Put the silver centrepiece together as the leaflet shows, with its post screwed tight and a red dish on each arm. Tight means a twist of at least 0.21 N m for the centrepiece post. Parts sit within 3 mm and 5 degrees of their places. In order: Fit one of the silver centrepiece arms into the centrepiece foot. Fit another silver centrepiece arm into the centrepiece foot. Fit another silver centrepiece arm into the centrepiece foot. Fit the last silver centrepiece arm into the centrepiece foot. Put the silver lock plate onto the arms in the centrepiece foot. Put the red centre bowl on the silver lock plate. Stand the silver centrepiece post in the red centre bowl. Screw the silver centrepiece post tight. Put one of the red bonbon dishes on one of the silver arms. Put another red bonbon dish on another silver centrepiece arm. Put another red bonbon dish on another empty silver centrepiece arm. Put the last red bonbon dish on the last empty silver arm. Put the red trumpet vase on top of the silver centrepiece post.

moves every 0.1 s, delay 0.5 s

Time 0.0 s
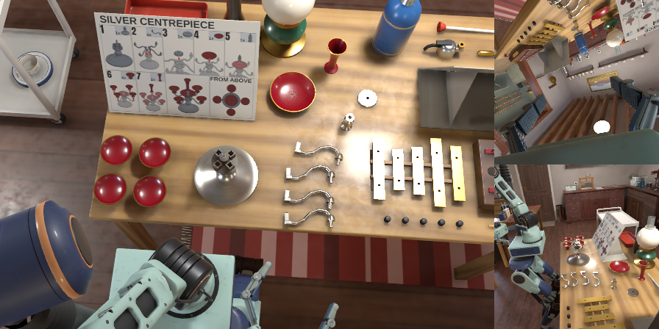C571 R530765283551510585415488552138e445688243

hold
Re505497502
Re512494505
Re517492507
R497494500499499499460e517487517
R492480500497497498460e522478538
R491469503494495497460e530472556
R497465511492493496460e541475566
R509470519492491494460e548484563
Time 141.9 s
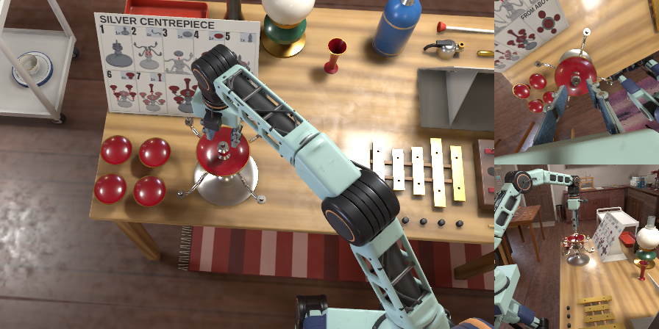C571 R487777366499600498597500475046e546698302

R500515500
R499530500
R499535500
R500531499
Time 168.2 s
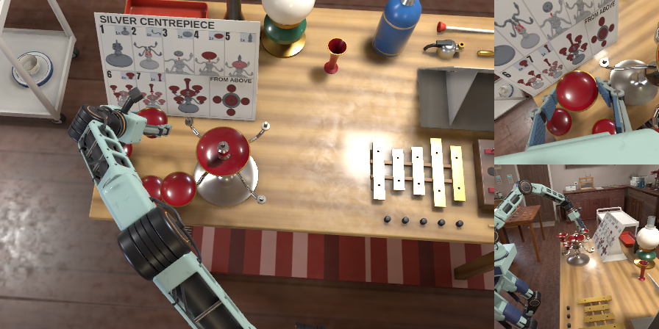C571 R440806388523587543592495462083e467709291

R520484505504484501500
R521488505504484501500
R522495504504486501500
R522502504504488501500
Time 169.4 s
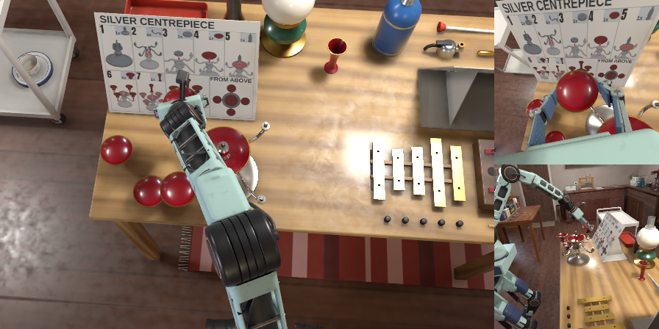C571 R462791393485580558596499527083e501688285

R501506496501500501500
R503512493502499502500
R503513495
R501510498
R499507500
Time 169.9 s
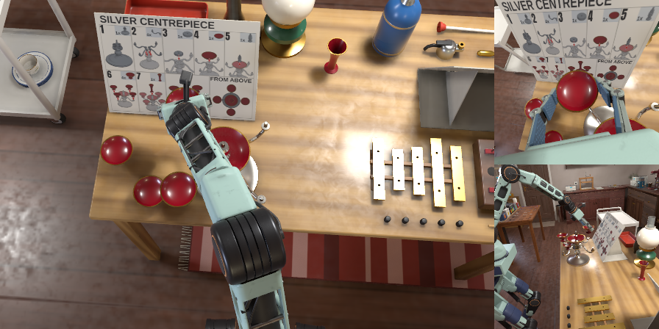C571 R462792393484580558596499528083e502688285

R499504501
R500503502
R501503502
R500504500
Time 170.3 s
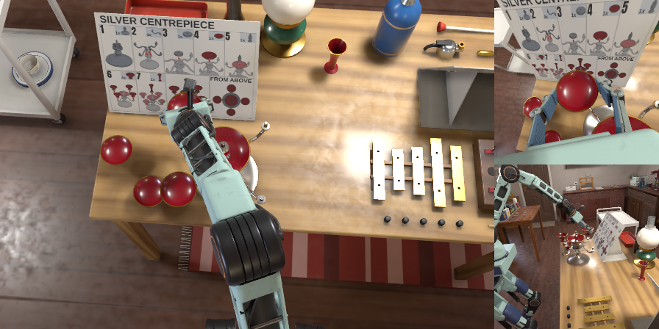C571 R463795391483579559596500529083e502688285

R500505499
hold
hold
hold
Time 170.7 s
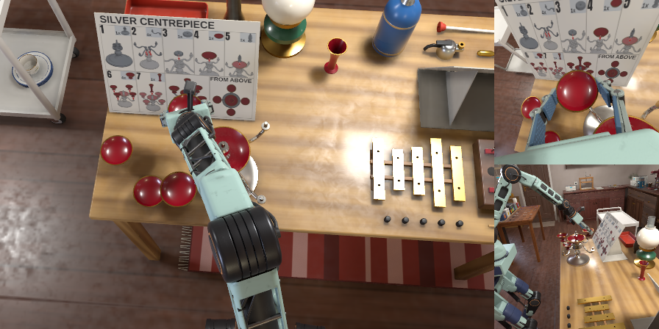C571 R463798392483579559596500528083e501689286

hold
R500502500
R500504500
R500506500
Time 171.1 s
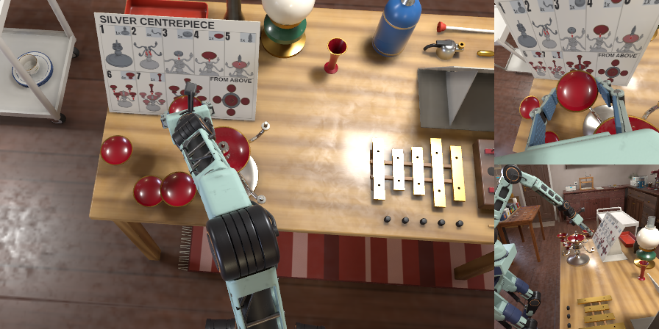C571 R463800392483579559596500528083e501689287

R500506500
R500505500
R499504500
hold
hold
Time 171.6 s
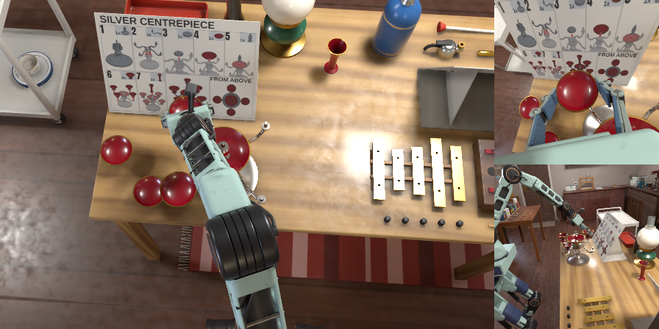C571 R463800392483579559596500528083e500690287

hold
R500501500500500500521
hold
hold
